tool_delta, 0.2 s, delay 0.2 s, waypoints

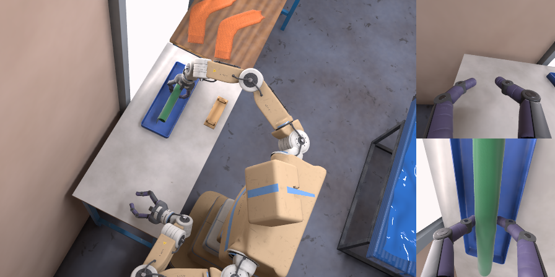R 111 1695 878, -26 96 0, 88 24 -40, 29, tips 0 -21 146, 0 25 148. L -38 1663 368, -79 38 49, 43 -23 87, 33, tips 0 25 146, 0 -24 146. Base. Camera 1771, 14 92 36, 99 -15 0

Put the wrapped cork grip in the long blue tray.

R504498502500501500486t500515495i500477491 L500499500498500501501i500499501 B500501501
